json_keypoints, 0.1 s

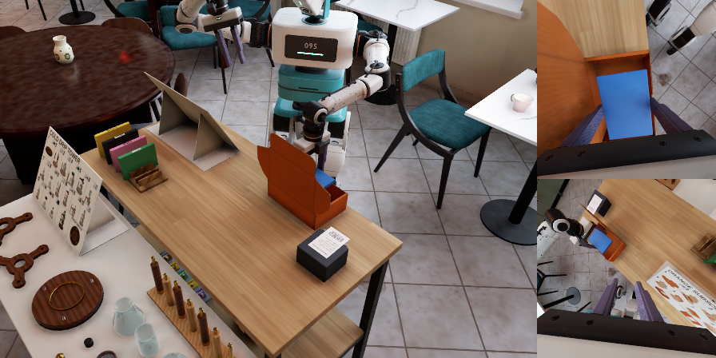R 423 -227 1245, 12 31 -95, -4 -95 -31, 40. L 593 74 923, -1 0 -100, -81 58 1, 102. Base. Camera 1836 178 1943, -75 -15 -64, -20 98 1
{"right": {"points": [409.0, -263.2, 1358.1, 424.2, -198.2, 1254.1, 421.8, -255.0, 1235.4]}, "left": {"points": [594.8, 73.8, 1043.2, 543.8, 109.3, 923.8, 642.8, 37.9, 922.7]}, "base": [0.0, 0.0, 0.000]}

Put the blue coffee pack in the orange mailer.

{"right": {"points": [408.6, -263.3, 1358.3, 423.9, -198.2, 1254.2, 421.5, -255.0, 1235.6]}, "left": {"points": [596.6, 72.7, 1033.2, 553.0, 104.2, 913.2, 640.0, 40.3, 913.3]}}
